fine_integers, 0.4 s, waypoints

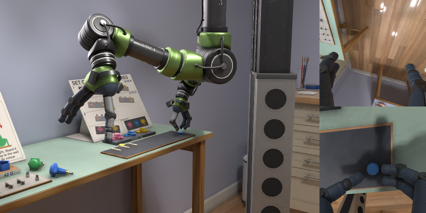R 217 -485 849, 0 0 -100, -50 -86 0, 30, tips 0 -24 130, 12 23 131, -12 23 130. L 369 447 1057, 31 18 -93, -86 47 -19, 126, tips 0 75 145, 12 -74 147, -12 -74 147. Base. Camera 68 1386 1264, 13 -98 -16, -99 -13 0
21650,-48471,84890,30323,-8210,-37,3005,0,-2445,12951,1152,2259,13082,-1151,2281,13042,36860,44673,105707,-14476,23715,-167,12610,0,7519,14543,1152,-7409,14653,-1152,-7409,14653,0,0,0

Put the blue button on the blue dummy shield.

21693,-48560,83011,30303,-8205,-54,3052,0,-2497,12965,1151,2188,13076,-1151,2291,13034,36854,44705,105678,-14478,23720,-161,12610,0,7520,14542,1151,-7410,14652,-1152,-7410,14652,-2,-2,1
